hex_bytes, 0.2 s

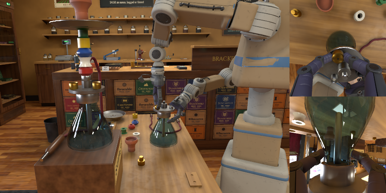R 92 341 991, -67 46 -58, 65 0 -76, 49, tips 0 -32 146, 0 33 147. L 56 264 967, -1 100 0, -20 0 98, 17, tips 0 18 145, 0 -16 146. Base. Camera 462, 0 22 97, 100 1 0

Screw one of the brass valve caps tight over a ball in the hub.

800800800800800800BBA8008008008008008007FA8078007FF7FF940FA9800800800800800800800800800
